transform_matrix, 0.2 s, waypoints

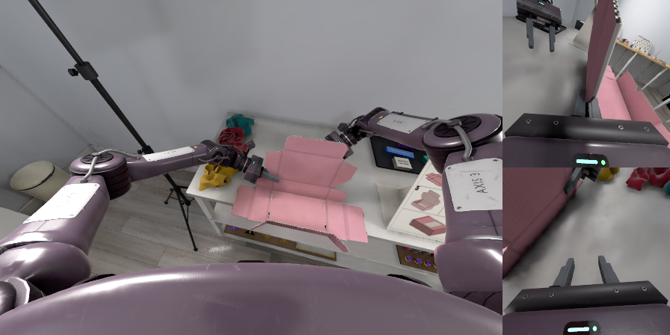R 574 -289 43, -22 69 -69, 95 31 0, 44. L 469 -99 58, -29 -91 -29, -93 19 31, 3. Base. Head 0 54. Camera 130 -2 611, 58 0 -82, 0 -100 0
right matrix: -0.210 0.952 -0.223 0.574 0.653 0.306 0.693 -0.289 0.728 0.000 -0.686 0.043; gripper: 0.044
left matrix: 0.226 -0.931 -0.286 0.469 -0.360 0.192 -0.913 -0.099 0.905 0.309 -0.292 0.058; gripper: 0.003
base: 0.000 0.000 0.000
head: 0.001 0.949

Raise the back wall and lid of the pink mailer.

right matrix: -0.210 0.952 -0.222 0.574 0.654 0.306 0.692 -0.289 0.726 0.000 -0.687 0.043
left matrix: 0.198 -0.973 -0.122 0.463 -0.321 0.053 -0.946 -0.082 0.926 0.226 -0.302 0.060; gripper: 0.000
